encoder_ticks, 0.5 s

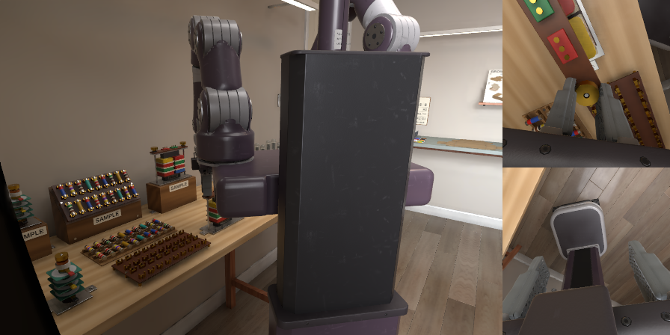R joints -17 1 25 119 0 36 17, 335 -102 303, 0 0 -100, 0 -100 0, 94. L joints 8 21 44 100 0 15 89, 378 233 151, 0 0 -100, -99 -12 0, 26. Torso joints 817. Base. Camera -638 240 498, 95 -15 -26, -16 -99 0
1849,2056,2334,3398,2048,2452,2247,94,2137,2284,2543,3190,2048,2221,3064,26,817,0,0,2048

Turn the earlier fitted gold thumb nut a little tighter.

1850,2056,2334,3398,2048,2452,2246,94,2131,2286,2539,3194,2043,2220,2605,15,817,0,0,2048
